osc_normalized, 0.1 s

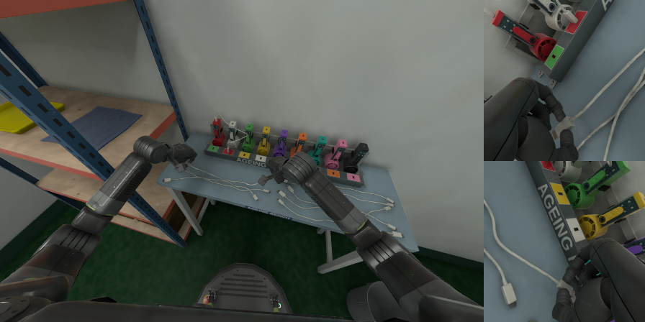R 478 -111 34, 6 -14 -99, 93 38 0, 0, tips 18 36 106, 18 58 108, 7 45 63, -10 42 56, -22 41 51. L 526 266 34, 9 15 -98, -86 51 0, 4, tips 18 -33 106, 19 -59 107, 7 -45 62, -10 -43 55, -22 -42 51. Base. Camera 91 5 580, 65 4 -76, 5 -100 0

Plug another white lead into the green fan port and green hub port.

[0.000, -0.008, -0.040, -0.037, -0.014, 0.030, 1.00, 0.000, 0.000, 0.000, 0.000, 0.000, 0.000, 0.000, 0.000, 0.000, 0.000, 0.000, 0.000, 0.000, 0.000, 0.000, -0.002, 0.000, -0.039, 0.034, -0.017, -0.007, 1.00, 0.000, 0.000, 0.000, 0.000, 0.000, 0.000, 0.000, 0.000, 0.000, 0.000, 0.000, 0.000, 0.000, 0.000, 0.000, 0.000, 0.000, 0.000]
